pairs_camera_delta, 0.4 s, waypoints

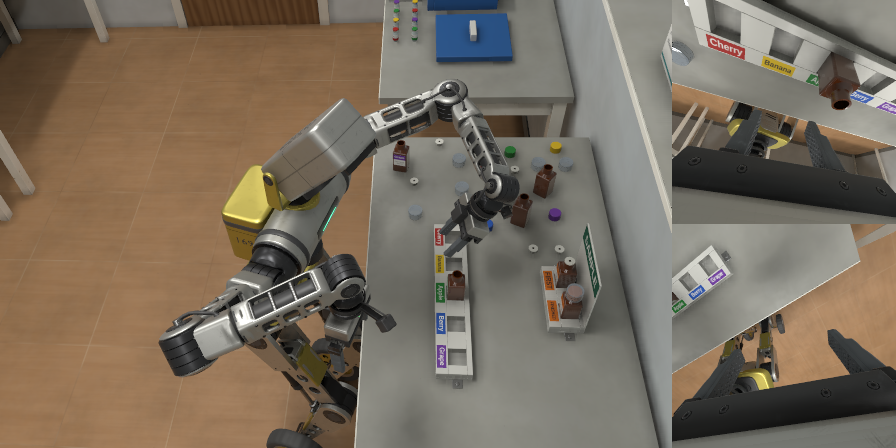R 29 222 1310, 8 64 76, -37 73 -57, 110. L 272 42 1668, -48 59 65, 5 76 -65, 58. Base. Camera 1469, -8 -64 -76

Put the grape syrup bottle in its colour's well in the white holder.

R: position x=+0 y=+0 z=+0 | L: position x=-35 y=-114 z=+108 rotation rx=-1.1 ry=-16.6 rz=-23.1 grip=+8 | base forward=+0 left=+0 turn_left=+0.0
